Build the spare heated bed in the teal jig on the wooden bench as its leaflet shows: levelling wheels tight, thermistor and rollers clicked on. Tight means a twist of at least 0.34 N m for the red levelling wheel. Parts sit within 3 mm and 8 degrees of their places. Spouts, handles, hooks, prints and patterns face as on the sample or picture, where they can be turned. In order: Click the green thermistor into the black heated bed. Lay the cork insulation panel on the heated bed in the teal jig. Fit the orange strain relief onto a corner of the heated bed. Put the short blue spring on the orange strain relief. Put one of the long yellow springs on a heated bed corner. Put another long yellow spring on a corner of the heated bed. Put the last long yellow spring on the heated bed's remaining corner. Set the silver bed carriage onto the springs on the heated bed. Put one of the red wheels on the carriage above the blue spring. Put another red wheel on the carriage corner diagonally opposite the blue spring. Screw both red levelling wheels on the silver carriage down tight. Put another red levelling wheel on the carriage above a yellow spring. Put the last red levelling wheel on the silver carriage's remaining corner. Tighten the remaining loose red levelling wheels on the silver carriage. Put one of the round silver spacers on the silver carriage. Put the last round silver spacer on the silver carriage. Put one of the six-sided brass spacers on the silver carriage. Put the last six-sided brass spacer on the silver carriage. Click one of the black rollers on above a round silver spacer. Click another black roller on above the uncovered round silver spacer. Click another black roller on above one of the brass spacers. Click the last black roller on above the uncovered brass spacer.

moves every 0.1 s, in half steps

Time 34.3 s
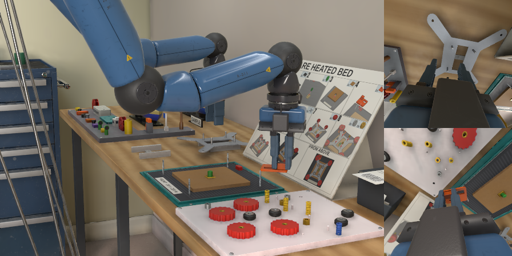C512 R549585560500600500403501524018e476538529 L516586688500600500537500407054e449525645

R489500534500464500500
R489500534503464501500
R489500534503464501500
R489500534500466500500
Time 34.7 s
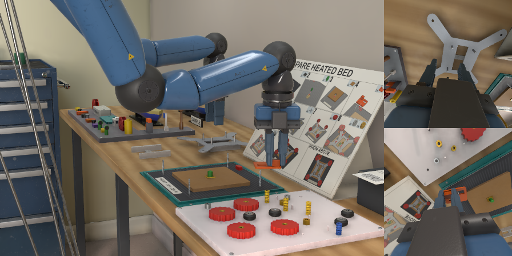C512 R547585568500600500400500496018e476538532 L516586688500600500537500407054e449525645

R489500534500466500500
R489498534500464500500
R489498534500464500500
R489500534500464500500
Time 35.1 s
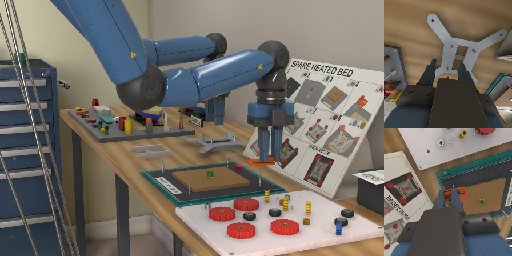C512 R544585575500600500405500469018e476537535 L516586688500600500537500407054e449525645

R489500534500464500500
R489498534500464500500
R489498534500464500500
R489500534502464499500
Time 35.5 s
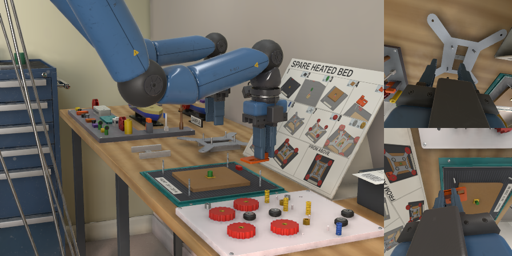C512 R542585583500600500418500443018e476536538 L516586688500600500537500407054e449525645

R490500536502464499500
R489498534500464500500
R489498534500464500500
R489500534500464500500
